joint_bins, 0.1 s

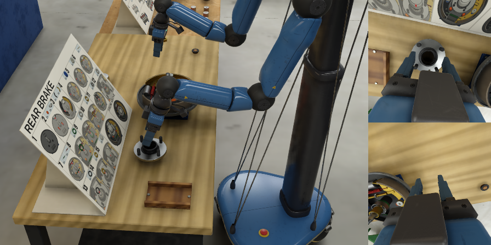R joints 20 9 109 0 -110 0, 478 -359 995, 13 -5 -99, -34 -94 0, 42. L joints -6 13 94 3 -88 -8, 585 156 961, 33 -8 -94, -25 -97 0, 70. Torso joints 790. Base. Camera 677 1421 2038, -13 -77 -63, -98 18 -1

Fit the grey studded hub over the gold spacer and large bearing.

128 128 128 128 128 128 114 128 127 123 127 134 131 190 128 128 128 128
